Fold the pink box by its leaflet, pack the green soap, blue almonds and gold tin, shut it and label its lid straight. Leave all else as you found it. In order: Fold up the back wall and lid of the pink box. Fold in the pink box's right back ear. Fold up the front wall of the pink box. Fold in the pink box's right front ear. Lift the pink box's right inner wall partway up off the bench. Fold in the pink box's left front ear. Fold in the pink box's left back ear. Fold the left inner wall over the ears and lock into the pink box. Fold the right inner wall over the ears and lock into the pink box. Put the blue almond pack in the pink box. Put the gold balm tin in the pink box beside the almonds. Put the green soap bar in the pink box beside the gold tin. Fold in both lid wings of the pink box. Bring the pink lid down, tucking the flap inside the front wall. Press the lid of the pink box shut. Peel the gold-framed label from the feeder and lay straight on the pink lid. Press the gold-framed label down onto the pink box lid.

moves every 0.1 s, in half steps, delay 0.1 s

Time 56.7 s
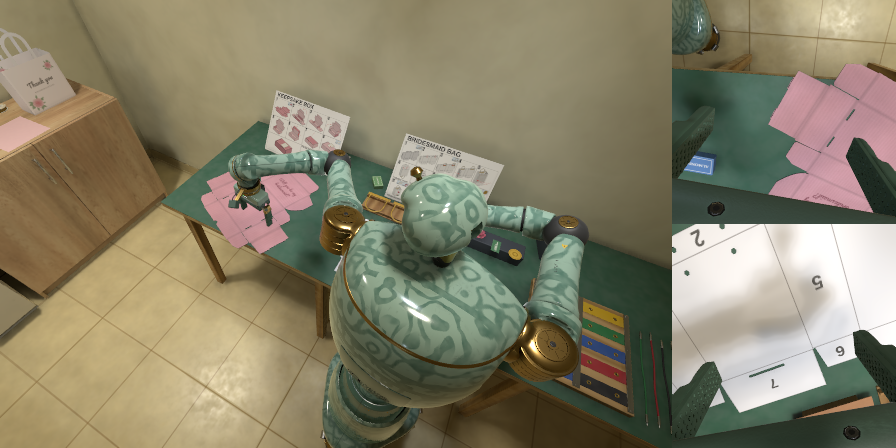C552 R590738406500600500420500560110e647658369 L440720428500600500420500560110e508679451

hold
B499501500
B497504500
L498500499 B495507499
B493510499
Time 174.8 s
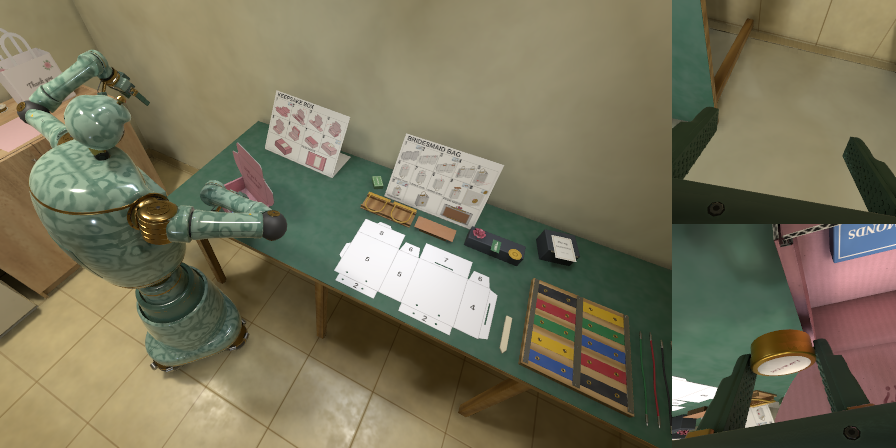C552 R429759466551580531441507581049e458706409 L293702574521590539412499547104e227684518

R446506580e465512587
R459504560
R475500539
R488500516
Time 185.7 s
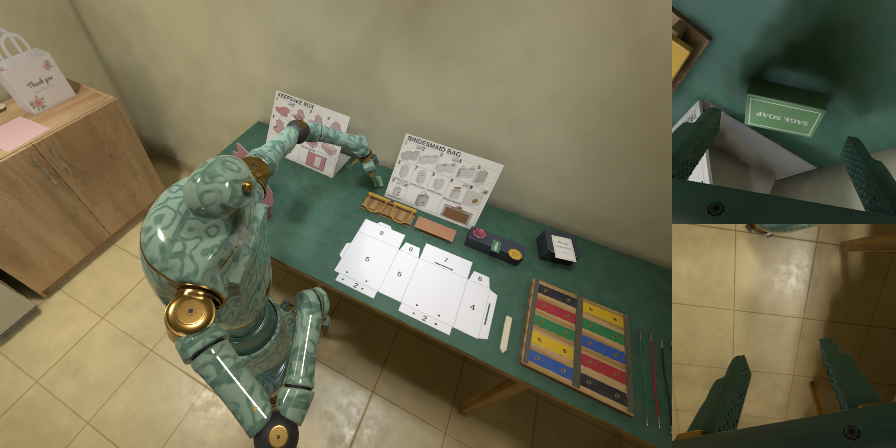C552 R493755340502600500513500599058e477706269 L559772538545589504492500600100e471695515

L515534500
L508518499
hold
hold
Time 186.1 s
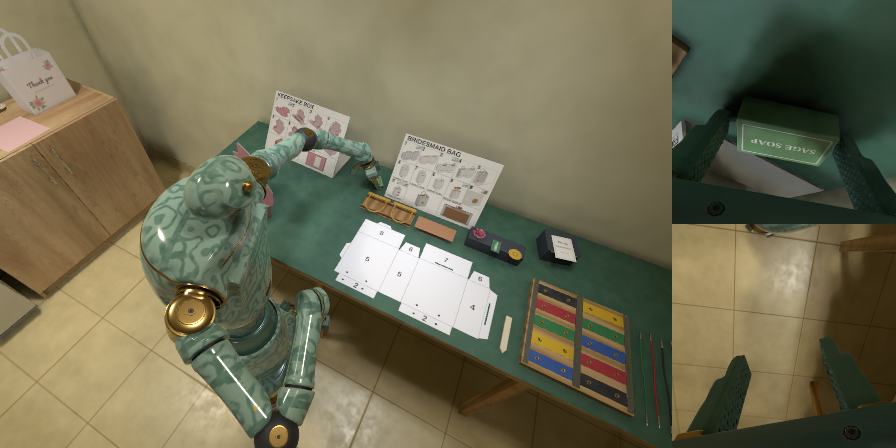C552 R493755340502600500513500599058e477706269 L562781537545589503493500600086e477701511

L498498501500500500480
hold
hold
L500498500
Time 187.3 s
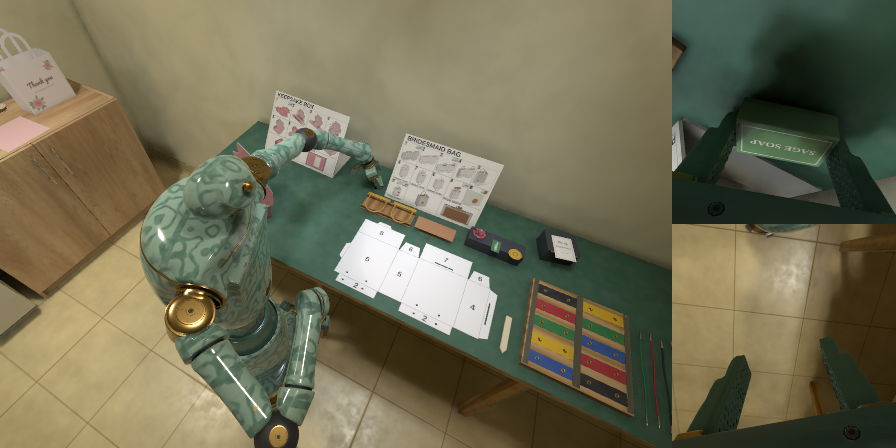C552 R493755340502600500513500599058e477706269 L562781538545589503493500600070e478701511

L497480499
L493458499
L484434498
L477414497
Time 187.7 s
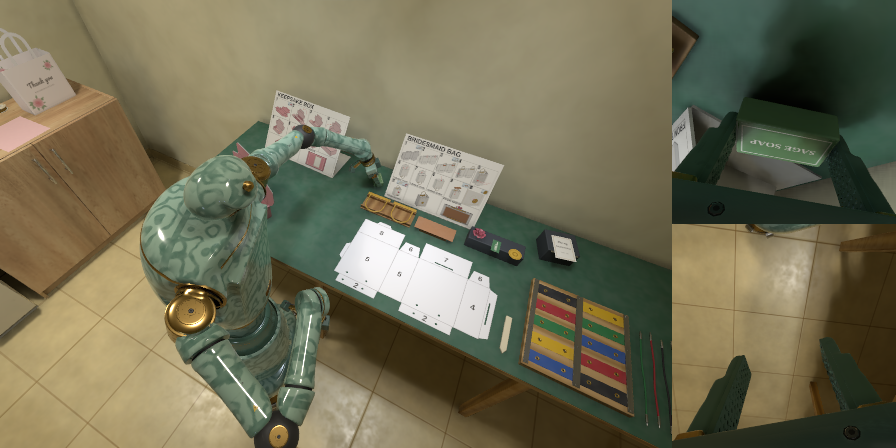C552 R493755340502600500513500599058e477706269 L561775538545589504493500600070e475698513

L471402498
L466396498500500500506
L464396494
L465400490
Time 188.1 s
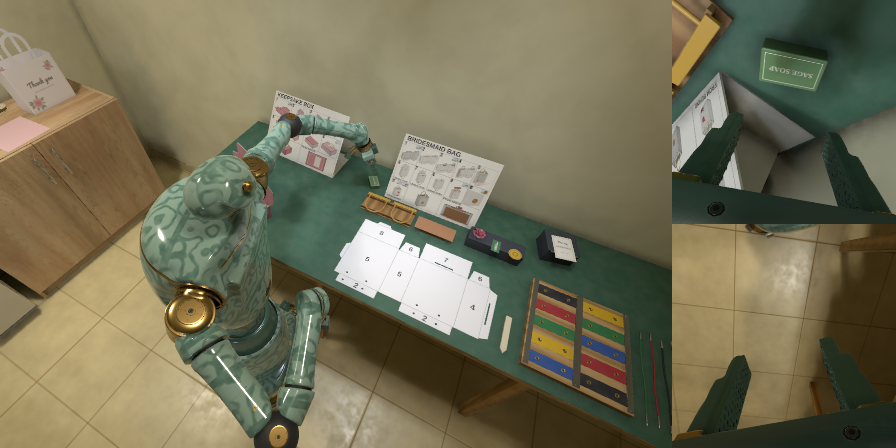C552 R493755340502600500513500599058e477706269 L556756537545589504493499600066e463690518

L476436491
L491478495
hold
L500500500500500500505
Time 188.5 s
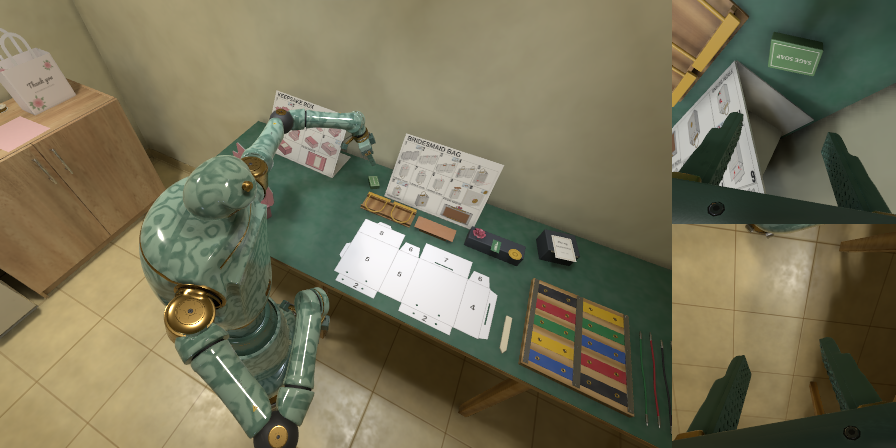C552 R493755340502600500513500599058e477706269 L551742536545589504492499600066e455688520

L501506502
L503520501500500500514
L510542502500498500500
L518562505500496500513
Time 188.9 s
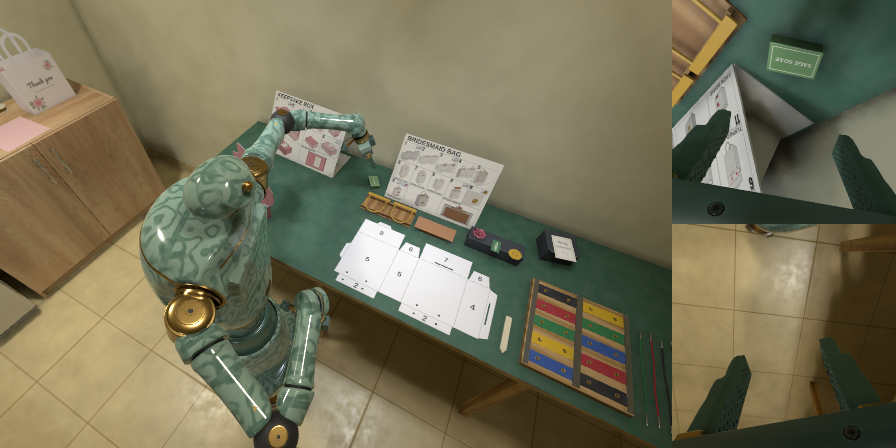C552 R493755340502600500513500599058e477706269 L551746536545589504492499600085e456688520

L520574504500496500500
L518574505499496498506
L515562504
L511544504500498500500
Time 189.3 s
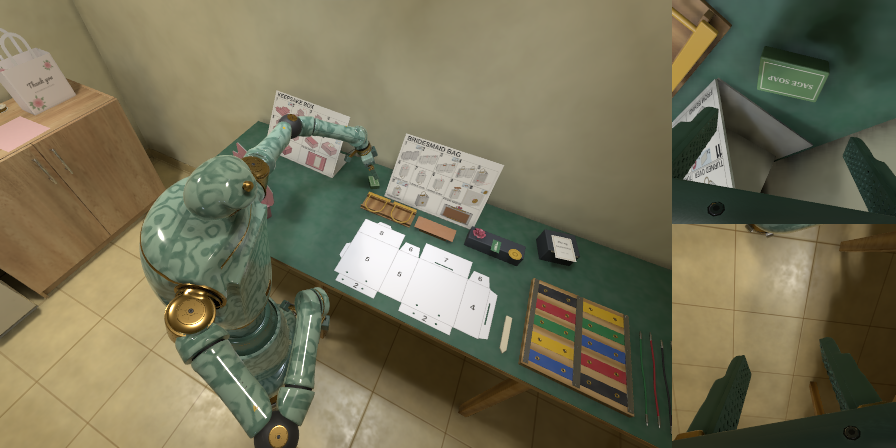C552 R493755340502600500513500599058e477706269 L556762537545589505489500599104e463691518

L505524502
L500508500
hold
hold
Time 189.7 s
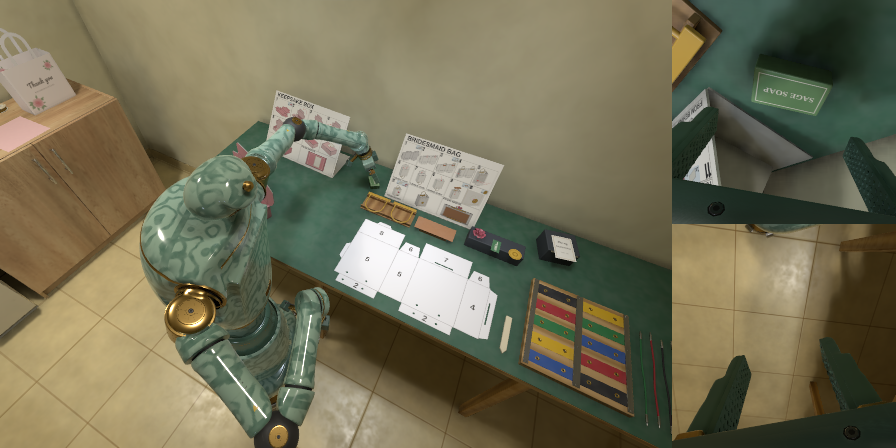C552 R493755340502600500513500599058e477705269 L557767538545589505489500599104e467693517

L500500500500500500497
L500512500
L500528500500502500494
L503544501
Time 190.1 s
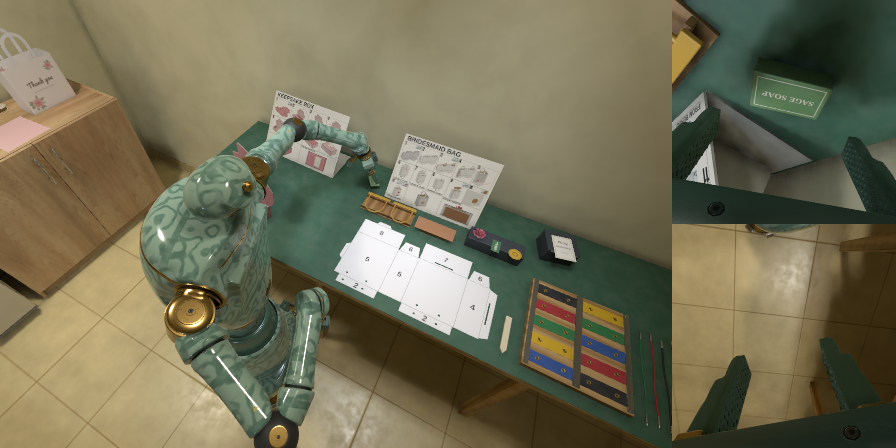C552 R493755340502600500513500599058e477706269 L557769538545589505489500599097e467694517

L501554502500502500489
L500550500
L497536499
L497520499
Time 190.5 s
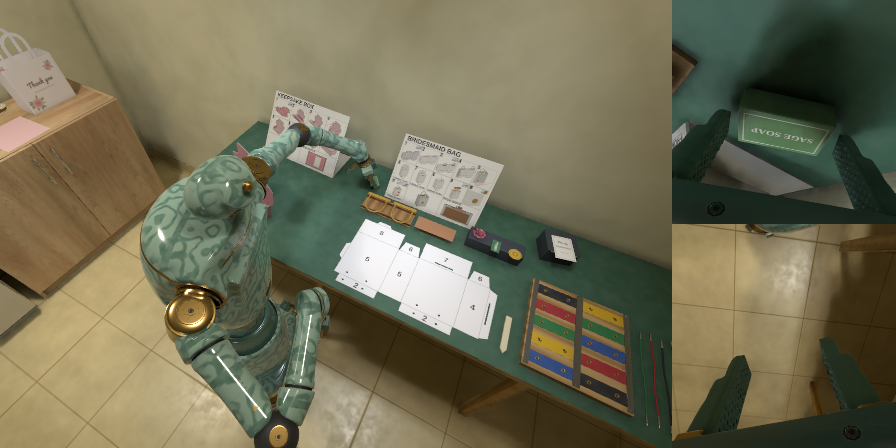C552 R493755340502600500513500599058e477706269 L557780538545589504490500600086e471698515

hold
hold
L500498500500500500481
hold
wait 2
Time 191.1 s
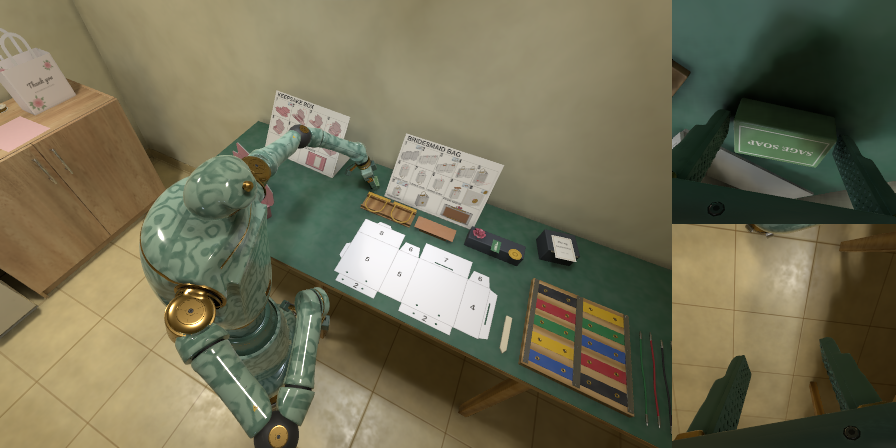C552 R493755340502600500513500599058e477706269 L557781538545589505490500600086e472699514

hold
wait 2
L499498498500500500497
hold
L498498501500500500497
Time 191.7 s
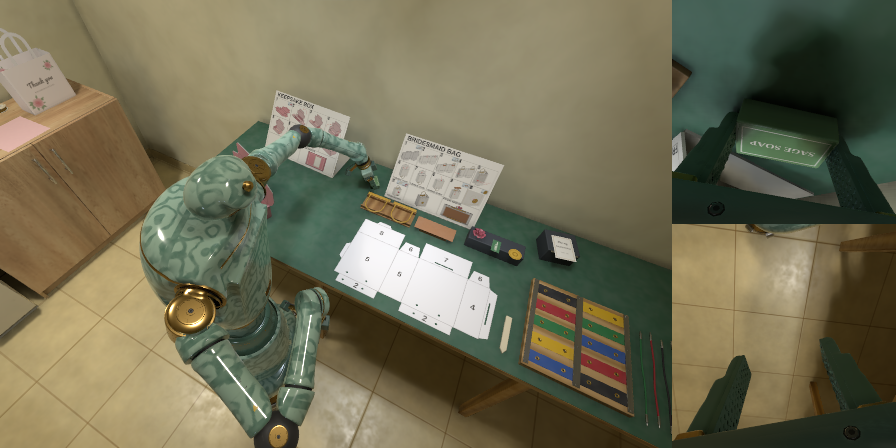C552 R493755340502600500513500599058e477706269 L557781538545589504490500600069e472699514

L498500501500500500497
L498496501500500500497
L500482500
L500462500500500500497
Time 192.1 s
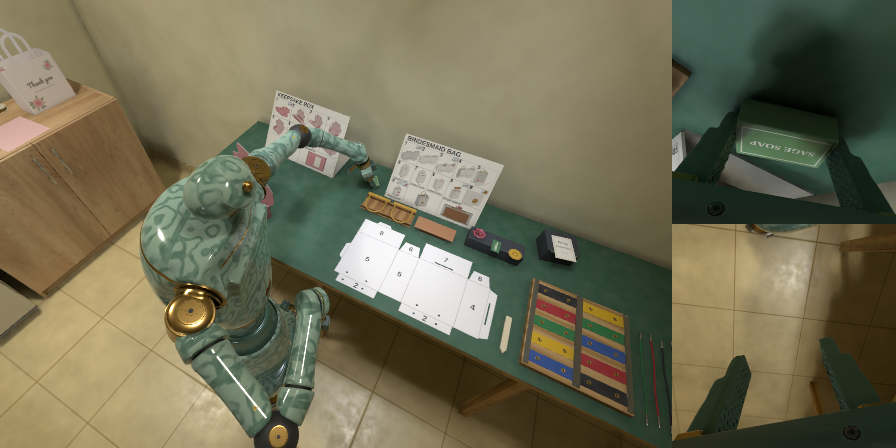C552 R493755340502600500513500599058e477706269 L557781538545589504490500600069e472699514

L488436499500500500497
L479414496500500500497
L472402497499500498497
L466400498500500500497
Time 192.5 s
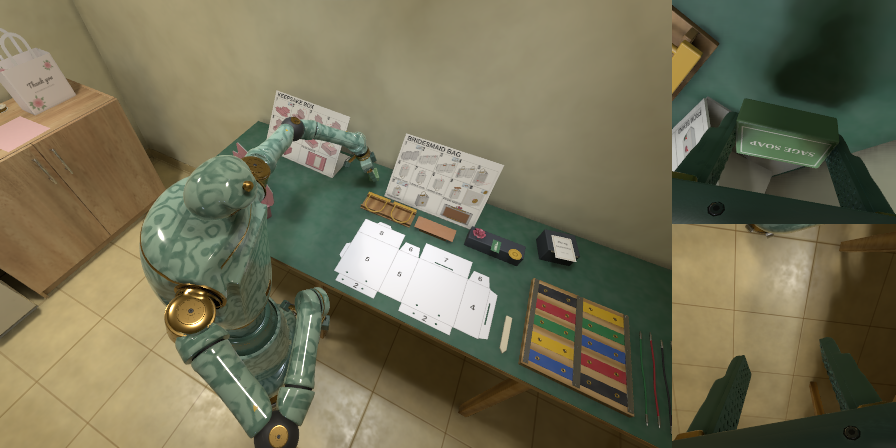C552 R493755340502600500513500599058e477706269 L554765537545589505490500600069e465693517

L464398494500500500497
L465398490500502500497
L464404479498502501497
L463410466498500501497e455490507
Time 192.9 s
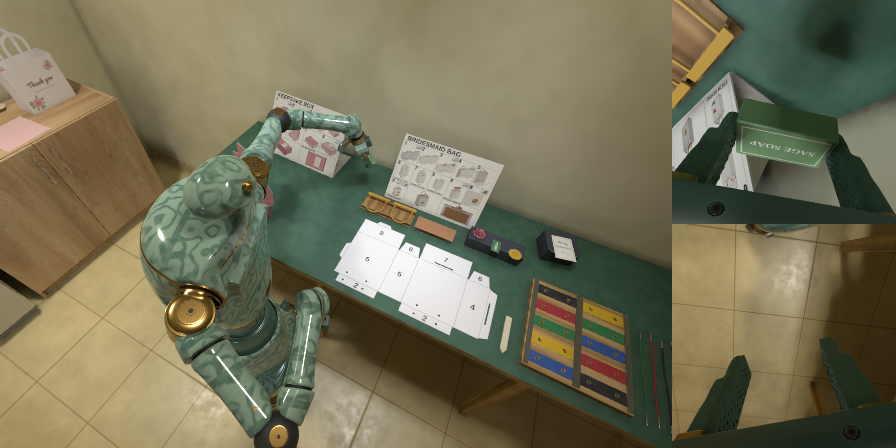C552 R493755340502600500513500599058e477706269 L546744536545589505490499600069e452687521

L462418449500500500497e454498505
L460424437
L461426432498502501500
L462428430
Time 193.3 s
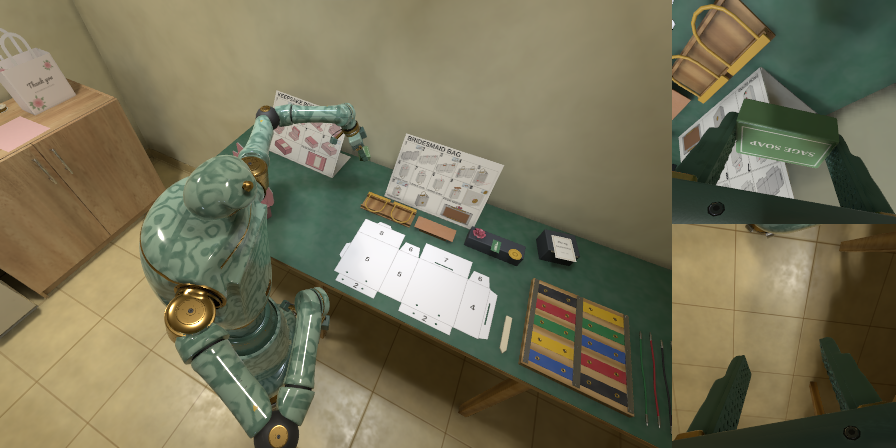C552 R493755340502600500513500599058e477705269 L538726524546589505490499600069e442686522

L462428425498502501497
L460428426498502501497
L461430428499502503497
L465436432499502503497
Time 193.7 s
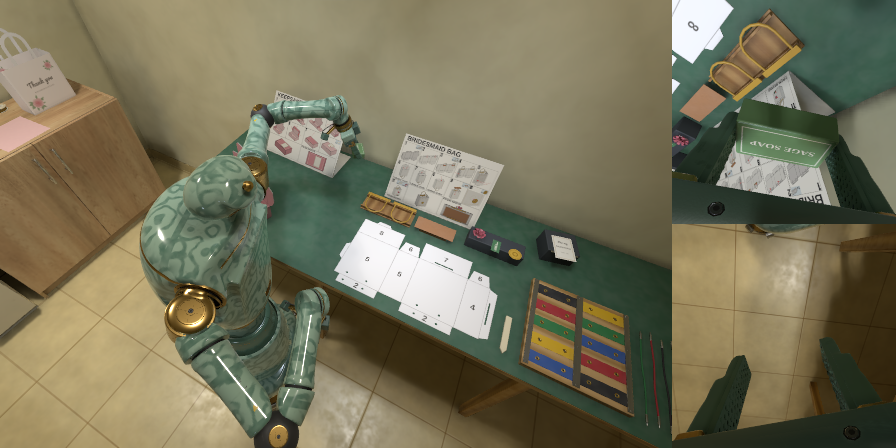C552 R493755340502600500513500599058e477706269 L531712510546589504491500600069e438684522

L474452448498502501497
L483470468498500501497
L491484484498500501497
L498494495500502500497
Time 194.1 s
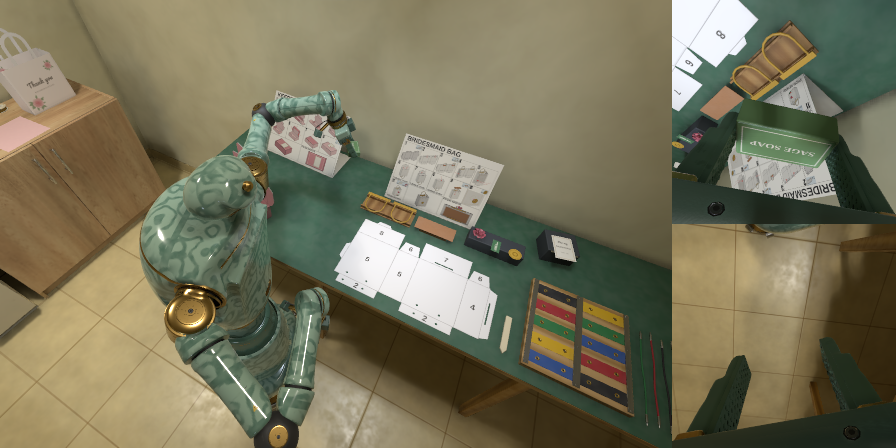C552 R493755340502600500513500599058e477706269 L525701499545589504491500600069e439683522

L499498498500502500497
L499500498500500500497
L498500501500500500497
hold
L500498500500500500497
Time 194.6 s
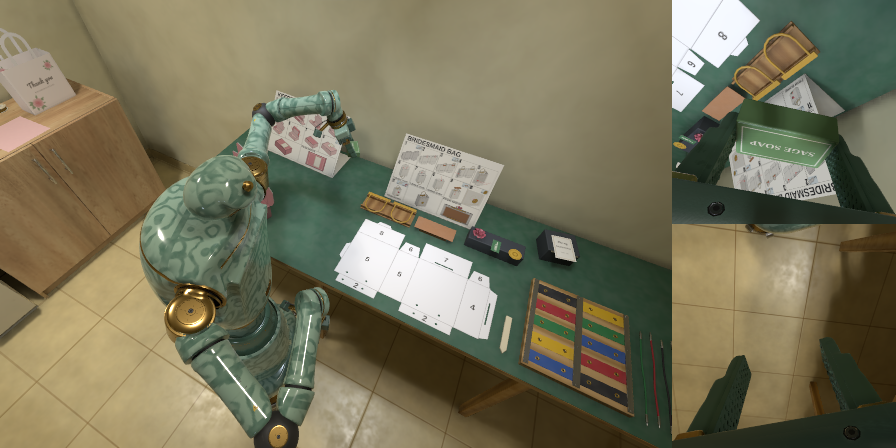C552 R493755340502600500513500599058e477706269 L525701499545589504492500600069e439683522

L499498498500500500497
B495502503
B487504507
B478507513
